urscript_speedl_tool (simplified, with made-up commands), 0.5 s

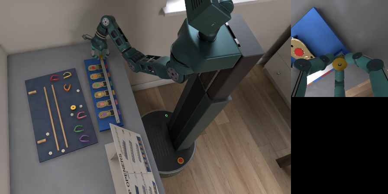R -181 1076 881, 0 100 1, 76 0 65, 23, tips 0 -20 154, 17 10 154, -17 10 154. Base. Camera 1135, 7 87 49, 100 -9 0

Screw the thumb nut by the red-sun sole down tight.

speedl(in_tool([-0.001, -0.001, 0.000, -0.01, -0.01, 0.50]), a=5)
rq_move(245)
set_thumb([0.000, 0.027, -0.015])
set_index([-0.033, -0.018, -0.020])
set_middle([0.033, -0.020, -0.021])
set_base([0.000, 0.000, 0.000])
